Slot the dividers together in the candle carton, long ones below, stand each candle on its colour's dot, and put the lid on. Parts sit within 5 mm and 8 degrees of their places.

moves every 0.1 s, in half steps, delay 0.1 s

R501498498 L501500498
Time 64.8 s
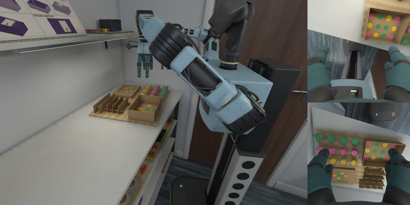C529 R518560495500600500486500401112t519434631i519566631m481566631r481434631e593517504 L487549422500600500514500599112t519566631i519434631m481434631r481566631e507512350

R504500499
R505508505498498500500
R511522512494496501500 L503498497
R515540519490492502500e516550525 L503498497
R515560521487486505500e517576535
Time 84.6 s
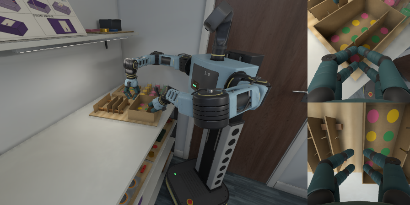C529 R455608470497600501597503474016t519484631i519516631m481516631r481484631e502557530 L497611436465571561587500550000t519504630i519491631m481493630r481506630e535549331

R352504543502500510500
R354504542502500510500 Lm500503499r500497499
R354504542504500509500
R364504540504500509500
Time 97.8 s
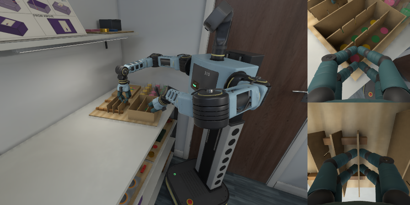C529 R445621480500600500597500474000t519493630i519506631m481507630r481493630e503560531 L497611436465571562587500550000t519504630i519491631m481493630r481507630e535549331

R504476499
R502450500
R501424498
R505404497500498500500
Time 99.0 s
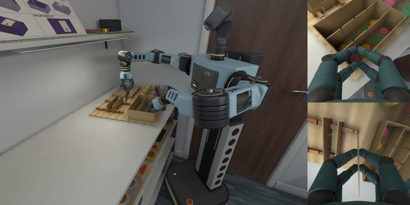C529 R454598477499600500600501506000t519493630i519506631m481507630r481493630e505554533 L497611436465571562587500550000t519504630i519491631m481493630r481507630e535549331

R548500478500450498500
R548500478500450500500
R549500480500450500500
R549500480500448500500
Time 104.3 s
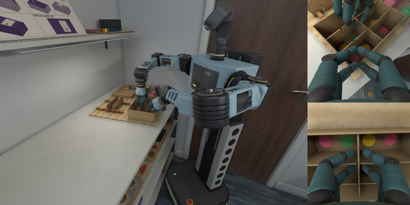C529 R477620465501600501527498596014t519485630i519515631m481515631r481485631e506559534 L497611436465571562587500550000t519504630i519491631m481493630r481507630e535549332

R501480498 L501470498500498500500
R501468498t500500501 L504456493499492494500t500500499
R500460500 L507452488497484486500m500503499
R500452502500504500500 L510462481494476477500t500511502i500493501m500493501r500507501e506456507
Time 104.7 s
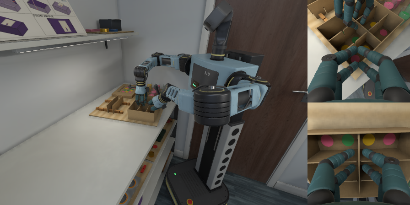C529 R477616465501600501527499596014t519485631i519515631m481515631r481485631e506558534 L497606435465572560585498553000t519505630i519491631m481493630r481506630e536545331

R497446503500508500500 L511474479493470471500t500527503i500474502m500474502r500526502
R489452505500518500500 L512486474492466467500t500536502i500462501m500464501r500536501
R480462509500528500500 L512490474489464466500t500531500i500467500m500466500r500534500
R472476513500536500500 L512492472489462466500t500520498i500479498
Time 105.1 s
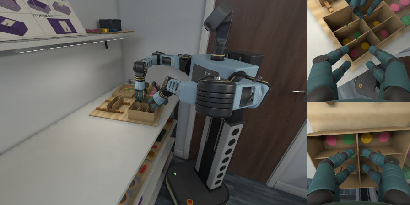C529 R475609466501600501534499594014t519485631i519515631m481515631r481485631e506557535 L499603432468579551573487567060t519538633i519462633m481464633r481536633e537540332

R469486516500542502500 L513494468489462466500
R467494516500544502500 L516492463489462466500i500497499m500496499
R467496516500546502500 L518490454490462467500t500501500
R465500517500546500500 L522488441490462469500
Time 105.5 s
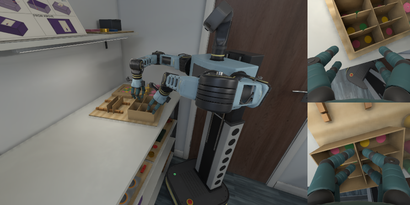C529 R470607468501600501555499584014t519485631i519515631m481515631r481485631e506557535 L501602426474587541555479581078t519547631i519453631m481454631r481546632e537537332

R465500517500546500500 L528486423491462471500
R465502517500546502500 L535482401490464476500t500499500i500501500
R465502515500546502500e495494495 L543478382488466478500e573482430
R467502516500546502500 L548476369487468483500
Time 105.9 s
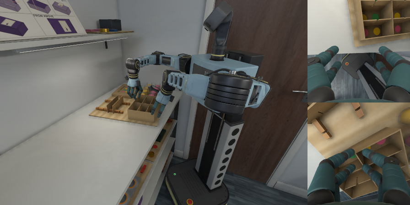C529 R464608471501600501574499568014t519485631i519515631m481515631r481485631e506557534 L506600413479592532535476591077t519547631i519453631m481454631r481546631e545535325

R465500517500546502500 L551474364488468484500
R465500517500546502500 L552476361486470485500
R465502517500546502500 L552476359486470485500
R465502517500546502500 L552478359486470485500
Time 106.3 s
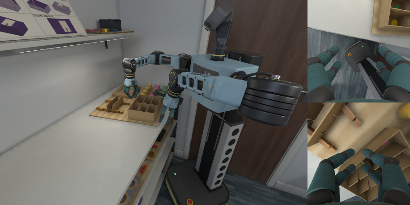C529 R458608473501600500588499547014t519485631i519515631m481515631r481485631e505556533 L513596391482596523517480596077t519546631i519454631m481454631r481546631e561535313

R466502519500546500500 L552476359488470484500e623520449
R466502519500546500500 L552476359488470484500
R466502519500546500500 L552476361488470484500
R465502517500546502500 L552476361486470485500
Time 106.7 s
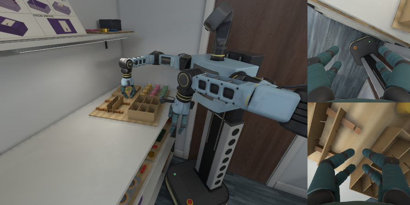C529 R452609476501600500597499524014t519485631i519515631m481515631r481485631e504557532 L521592370486598515500485599076t519546631i519454631m481454631r481546631e581539305

R465502517500546502500 L552476361486468485500
R465502517500546502500 L550476360486468485500
R466500519500546502500 L550476360485470483500
R467500516500544502500 L549478364486470485500
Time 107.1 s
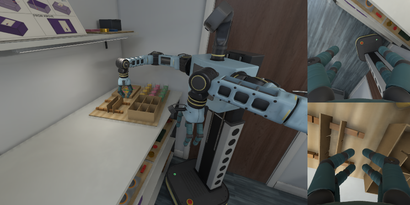C529 R447609479501600500600499500014t519485631i519515631m481515631r481485631e502557531 L529588348492599508482491598076t519546631i519454631m481454631r481546631e597546304

R469500516500540502500 L547480373486472485500
R473502515500536502500 L538482396489478488500
R476500512500530502500 L530486421491484490500
R484500510500522500500 L519492452494490493500
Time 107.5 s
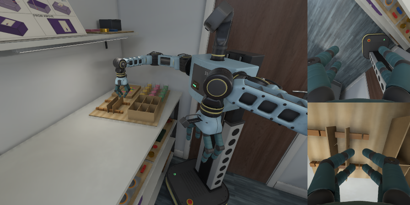C529 R442610481500600500598500479014t519485631i519515631m481515631r481485631e501557529 L536585331498600502469497595076t519546631i519454631m481454631r481546631e606551305

hold
hold
hold
hold
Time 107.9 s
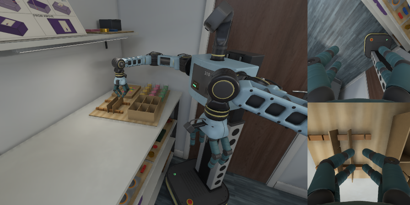C529 R441610482500600500597500474014t519485631i519515631m481515631r481485631e501557529 L537585328500600500467500594076t519546631i519454631m481454631r481546631e607552305

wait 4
R502500501
hold
hold
R493506504
R483514506
R473524507
R469532508500498502500
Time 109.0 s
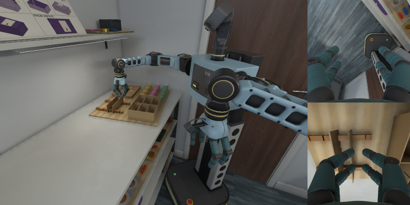C529 R439611482501600500596499474014t519485631i519515631m481515631r481485631e500558528 L537585328500600500467500594076t519546631i519454631m481454631r481546631e607552305

R475540506
R485542506t500506500i500495500m500496501r500504501
R495540503
R500536502t500506500m500496500r500504500
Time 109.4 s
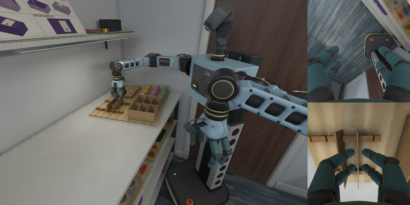C529 R435617483500600500597500475009t519487631i519513631m481514631r481487631e498560526 L537585328500600500467500594076t519546631i519454631m481454631r481546631e607552305

R502526501t500506500i500495500m500494500r500506500
Rt500506500i500495500m500494500r500506500
Ri500495500
Rt500503499i500497499m500497499r500502499
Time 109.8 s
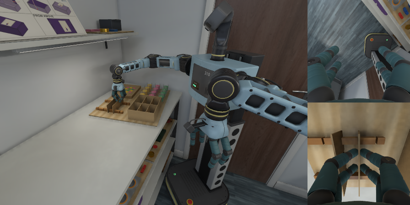C529 R435621483500600500597500475000t519493632i519509632m481509632r481492632e498561526 L537585328500600500467500594076t519546631i519454631m481454631r481546631e607552305

Rt500506496i500491495m500491495r500508495
Rt500510494i500485492m500485492r500514492
Rt500512494i500484491m500484491r500515492
Rt500511495m500485492
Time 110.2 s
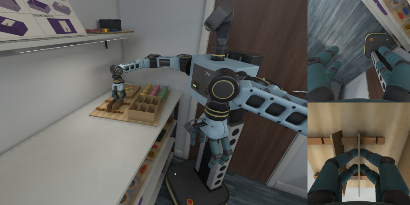C529 R435621483500600500597500475000t519494631i519508631m481507631r481493630e498561526 L537585328500600500467500594076t519546631i519454631m481454631r481546631e607552305

R502498500
R502484500i500485493
R500466500
R500436502
R502410501
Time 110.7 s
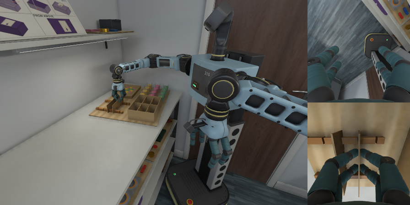C529 R435619483500600500597500475000t519494631i519508631m481507631r481493630e498560526 L537585328500600500467500594076t519546631i519454631m481454631r481546631e607552305

R508394500500496500500e499466502
R518392498500488500500
R534416498500476498500
R551446498500464498500
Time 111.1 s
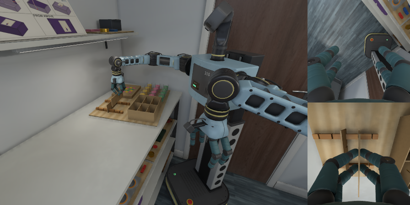C529 R436603483499600500597501478000t519494631i519508631m481507631r481493630e499555527 L537585328500600500467500594076t519546631i519454631m481454631r481546631e607552305

R563474497500456498500
R567490498500452500500
R569496495500450500500
R569500495500448500500
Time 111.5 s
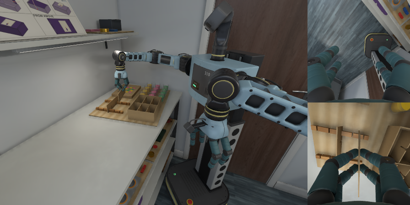C529 R445598483499600500600501500000t519494631i519508631m481507631r481493630e504554532 L537585328500600500467500594076t519546631i519454631m481454631r481546631e607552305

R569500495500448498500
R569502495500448498500
R569500497500450498500
R569500497500450498500
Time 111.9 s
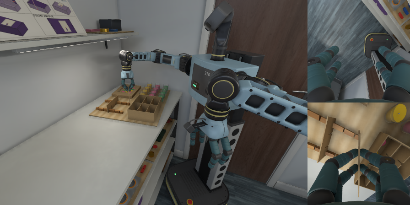C529 R455598482499600500596501528000t519494631i519508631m481507631r481493630e509554537 L537585328500600500467500594076t519546631i519454631m481454631r481546631e607552305

R569500497500450498500
R569500495500450500500
R569502495500450500500
R569500495500450500500
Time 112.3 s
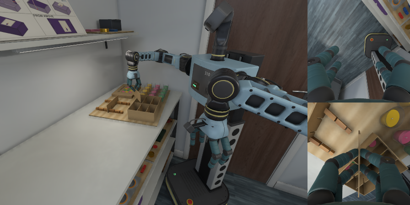C529 R466599481499600500585501552000t519494631i519508631m481507631r481493630e515554541 L537585328500600500467500594076t519546631i519454631m481454631r481546631e607552305

R569500495501448498500
R567500498501450498500i500484492r500514493
R563502497501454498500
R553502497500460498500
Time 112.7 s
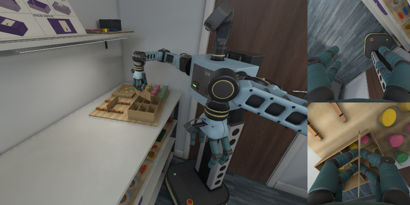C529 R476599481499600500568500573000t519494631i519508631m481507631r481493630e520554544 L537585328500600500467500594076t519546631i519454631m481454631r481546631e607552305

R537500499500472498500
hold
hold
R504500501
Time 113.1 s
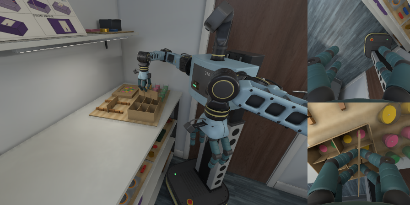C529 R482599481500600500556500583000t519494631i519508631m481507631r481493630e522554545 L537585328500600500467500594076t519546631i519454631m481454631r481546631e607552305

hold
hold
R502508500500498500500
R501516498502496500500
R501524498
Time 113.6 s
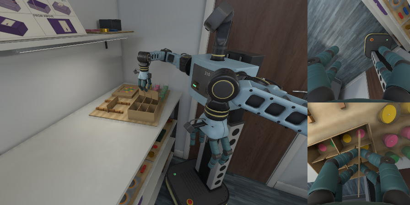C529 R482600481500600500555500583000t519494631i519508631m481507631r481493630e522554545 L537585328500600500467500594076t519546631i519454631m481454631r481546631e607552305

R501526498500496500500
R500520498500488500500
R499512496500478500500
R499504494500466500500
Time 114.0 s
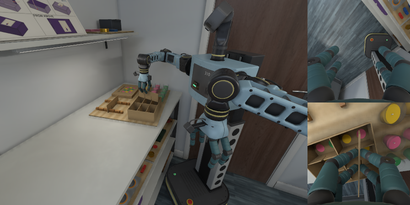C529 R482603480501600501552499585000t519494631i519508631m481507631r481493630e521554545 L537585328500600500467500594076t519546631i519454631m481454631r481546631e607552305

R498500490500458500500
R498500490500458500500
R498502490500460500500
R499508494500472500500
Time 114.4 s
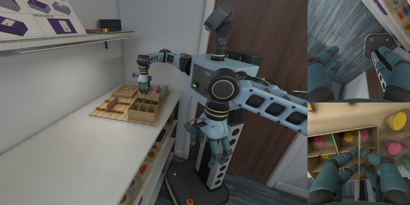C529 R481604479501600501533499594000t519494631i519508631m481507631r481493630e519555544 L537585328500600500467500594076t519546631i519454631m481454631r481546631e607552305

R501514498
R502522500
R502528501
R502534501
